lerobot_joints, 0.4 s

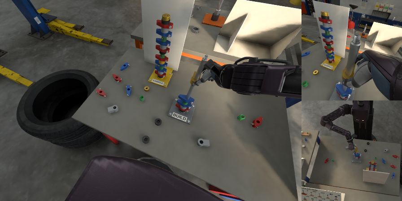R joints 113 36 -122 126 43 -46 126, 474 1 973, 1 50 -87, 100 -3 0, 30, tips 12 11 105, 13 68 105, 5 38 53, -9 36 47, -18 35 43. Torso joints 629. Base. Head 24 59. Camera 113 26 1335, 47 22 -85, 41 -91 0
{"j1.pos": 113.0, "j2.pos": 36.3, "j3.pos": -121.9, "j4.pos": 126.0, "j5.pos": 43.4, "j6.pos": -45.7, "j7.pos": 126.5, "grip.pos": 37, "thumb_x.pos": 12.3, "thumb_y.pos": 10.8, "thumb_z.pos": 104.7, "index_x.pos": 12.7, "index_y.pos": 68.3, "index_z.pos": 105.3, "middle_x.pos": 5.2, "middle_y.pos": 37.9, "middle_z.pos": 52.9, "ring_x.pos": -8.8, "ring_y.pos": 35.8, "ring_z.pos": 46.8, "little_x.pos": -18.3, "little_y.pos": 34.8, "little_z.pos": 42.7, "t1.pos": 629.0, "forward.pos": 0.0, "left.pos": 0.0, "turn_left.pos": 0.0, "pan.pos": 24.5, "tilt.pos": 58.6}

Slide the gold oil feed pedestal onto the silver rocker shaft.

{"j1.pos": 96.4, "j2.pos": 35.1, "j3.pos": -122.6, "j4.pos": 121.5, "j5.pos": 24.5, "j6.pos": -47.5, "j7.pos": 132.6, "grip.pos": 18, "thumb_x.pos": 14.7, "thumb_y.pos": 33.6, "thumb_z.pos": 100.7, "index_x.pos": 14.4, "index_y.pos": 46.3, "index_z.pos": 101.3, "middle_x.pos": 5.2, "middle_y.pos": 37.4, "middle_z.pos": 53.6, "ring_x.pos": -9.0, "ring_y.pos": 36.0, "ring_z.pos": 46.5, "little_x.pos": -17.9, "little_y.pos": 34.8, "little_z.pos": 42.7, "t1.pos": 632.1, "forward.pos": 0.0, "left.pos": 0.0, "turn_left.pos": 0.0, "pan.pos": 24.5, "tilt.pos": 58.6}
